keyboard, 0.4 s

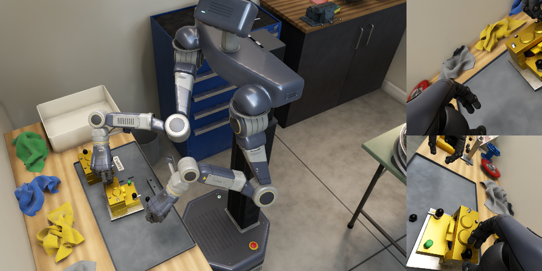R -370 1147 920, -1 100 1, 8 1 -100, 28, tips 15 25 124, 24 68 125, 6 69 126, -10 40 66, -21 39 60. L -155 1149 743, 0 100 0, 88 0 48, 28, tips 15 -25 124, 23 -68 126, 6 -68 126, -10 -40 66, -22 -39 60. Base. Camera 1272, 0 71 71, 100 0 0

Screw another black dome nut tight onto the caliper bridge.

R> d1 f4 w1 q18 l1 x1
